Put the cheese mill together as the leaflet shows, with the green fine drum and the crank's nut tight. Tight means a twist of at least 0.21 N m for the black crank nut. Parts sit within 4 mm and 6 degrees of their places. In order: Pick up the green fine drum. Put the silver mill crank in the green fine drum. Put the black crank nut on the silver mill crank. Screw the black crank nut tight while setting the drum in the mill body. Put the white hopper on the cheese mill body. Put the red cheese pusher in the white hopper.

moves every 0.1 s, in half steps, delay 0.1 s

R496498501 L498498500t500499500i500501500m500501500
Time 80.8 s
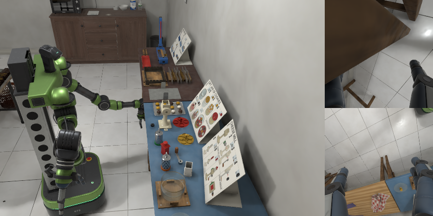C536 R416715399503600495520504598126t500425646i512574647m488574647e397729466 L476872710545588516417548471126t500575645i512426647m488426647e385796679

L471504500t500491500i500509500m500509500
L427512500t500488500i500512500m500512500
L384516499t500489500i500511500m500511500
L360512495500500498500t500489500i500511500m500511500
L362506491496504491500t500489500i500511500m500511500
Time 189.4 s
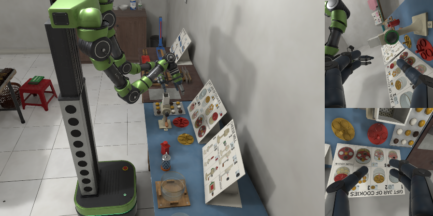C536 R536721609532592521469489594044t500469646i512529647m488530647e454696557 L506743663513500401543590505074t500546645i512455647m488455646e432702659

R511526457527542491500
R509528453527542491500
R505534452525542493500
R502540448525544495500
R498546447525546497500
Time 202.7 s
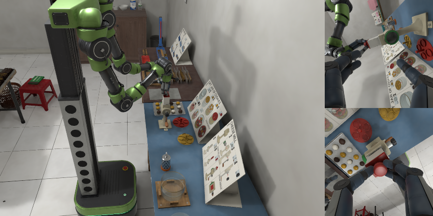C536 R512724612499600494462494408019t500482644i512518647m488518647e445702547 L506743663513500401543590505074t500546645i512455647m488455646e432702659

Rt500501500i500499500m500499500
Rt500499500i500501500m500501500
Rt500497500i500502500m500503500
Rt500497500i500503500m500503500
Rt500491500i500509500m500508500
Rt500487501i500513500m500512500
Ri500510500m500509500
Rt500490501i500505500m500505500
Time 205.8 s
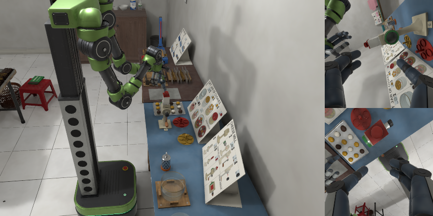C536 R496710619499600493462493408045t500469646i512530647m488530647e443701552 L506743663513500401543590505074t500546645i512455647m488455646e432702659

done
